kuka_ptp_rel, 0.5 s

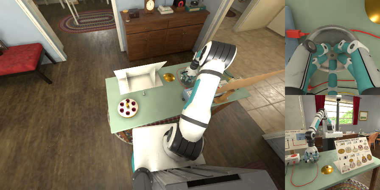R joints 30 51 81 0 48 13, 605 -311 72, 0 0 -100, 74 -67 0, 20, tips 0 -19 146, 17 -6 145, 10 14 146, -10 15 146, -17 -6 146. Torso joints 685. Base. Camera 11 177 837, 52 -6 -85, -12 -99 0

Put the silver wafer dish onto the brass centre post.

PTP_REL {A1 -8.04, A2 -12.64, A3 18.69, A4 -0.38, A5 -6.05, A6 11.93}
GRIP(5.7)
SET_thumb({thumb_x 0.0, thumb_y 1.9, thumb_z -0.9})
SET_index({index_x -1.9, index_y 1.0, index_z -0.9})
SET_middle({middle_x -0.8, middle_y -2.1, middle_z -1.0})
SET_ring({ring_x 1.0, ring_y -2.1, ring_z -1.1})
SET_little({little_x 3.0, little_y 1.0, little_z -0.9})
